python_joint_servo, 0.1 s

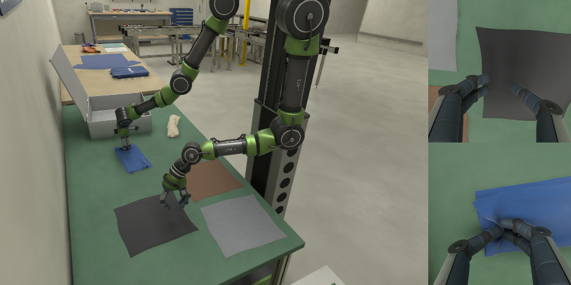R joints 26 22 42 -46 -52 -93, 507 -494 14, 0 0 -100, -5 100 0, 0, tips 0 -4 138, 12 9 142, -12 9 142. L joints -23 -10 92 -20 -46 -149, 432 98 71, 0 0 -100, 100 -2 0, 34, tips 0 26 145, 12 -25 146, -12 -25 147. Torso joints 816. Base. Camera 682 833 817, -42 -75 -51, -88 46 4
right.servo_j([0.448, 0.385, 0.725, -0.798, -0.900, -1.624])
right.gripper.move(0.000)
right.move_thumb(0.000, -0.004, 0.138)
right.move_index(0.012, 0.009, 0.142)
right.move_middle(-0.012, 0.009, 0.142)
left.servo_j([-0.408, -0.179, 1.604, -0.346, -0.794, -2.592])
left.gripper.move(0.034)
left.move_thumb(0.000, 0.026, 0.145)
left.move_index(0.012, -0.025, 0.146)
left.move_middle(-0.012, -0.025, 0.147)
torso.move(0.816)
base.move(0.000, 0.000, 0.000)

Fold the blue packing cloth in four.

right.servo_j([0.443, 0.376, 0.738, -0.797, -0.906, -1.624])
right.move_thumb(0.000, 0.001, 0.137)
right.move_index(0.012, 0.003, 0.141)
right.move_middle(-0.012, 0.003, 0.141)
left.servo_j([-0.409, -0.180, 1.605, -0.347, -0.794, -2.591])
left.gripper.move(0.035)
left.move_thumb(0.000, 0.027, 0.145)
